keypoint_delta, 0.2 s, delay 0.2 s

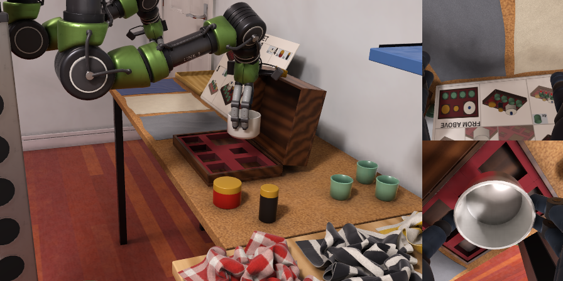R 89 349 1097, 0 100 -1, -25 -1 -97, 72, tips 0 -43 146, 12 46 146, -12 45 147. L -142 310 1493, 26 97 2, -10 0 99, 126, tips 0 75 145, 12 -74 147, -12 -74 147. Base. Camera 1263, 1 35 94, 100 -3 0

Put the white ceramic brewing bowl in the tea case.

R472520580497499488504500517t500517498i500484499m500485499 L500500500
